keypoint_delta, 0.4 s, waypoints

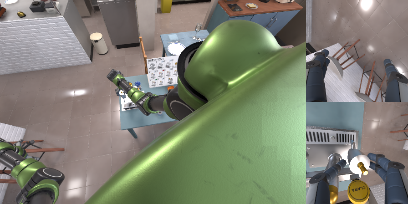R -263 853 518, -26 96 -9, -91 -28 -32, 50, tips 0 -35 146, 12 33 147, -12 33 147. L -780 772 48, -44 88 18, 64 45 -63, 126, tips 0 75 145, 12 -74 147, -12 -74 147. Base. Head -48 63. Camera 1816, 0 89 45, 100 0 0

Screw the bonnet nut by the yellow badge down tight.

R498500505495499499514501480t500500500i500500500m500500500 L500500500500500500500500500 B501500500
